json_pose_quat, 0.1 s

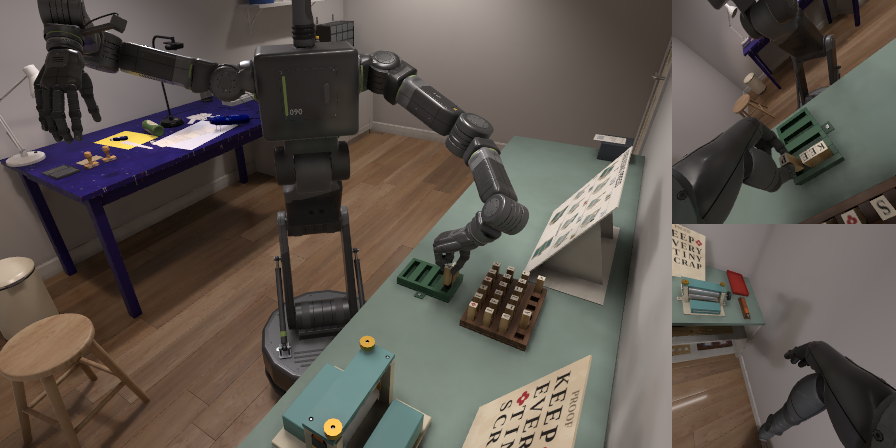R 395 -463 480, 0 0 -100, 100 0 0, 96, tips 15 -12 123, 21 106 124, 4 106 125, -13 107 122, -28 104 102. L 473 291 86, -2 1 -100, 67 74 0, 3, tips 15 -35 124, 16 -61 125, 6 -45 63, -10 -43 56, -22 -42 51. Base. Camera 1251 -74 722, -85 10 -52, 13 99 -3
{"right": {"position": [0.395, -0.463, 0.480], "rotation": [0.000, 0.706, 0.708, 0.001], "gripper": 0.096, "thumb": [0.015, -0.012, 0.123], "index": [0.021, 0.106, 0.124], "middle": [0.004, 0.106, 0.125], "ring": [-0.013, 0.107, 0.122], "little": [-0.028, 0.104, 0.102]}, "left": {"position": [0.473, 0.291, 0.086], "rotation": [0.009, -0.359, -0.933, -0.001], "gripper": 0.003, "thumb": [0.015, -0.035, 0.124], "index": [0.016, -0.061, 0.125], "middle": [0.006, -0.045, 0.063], "ring": [-0.010, -0.043, 0.056], "little": [-0.022, -0.042, 0.051]}, "base": [0.000, 0.000, 0.000]}

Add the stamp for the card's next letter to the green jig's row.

{"left": {"position": [0.472, 0.293, 0.082], "rotation": [0.010, -0.358, -0.934, -0.002], "gripper": 0.000, "thumb": [0.016, -0.046, 0.120], "index": [0.017, -0.051, 0.121]}}
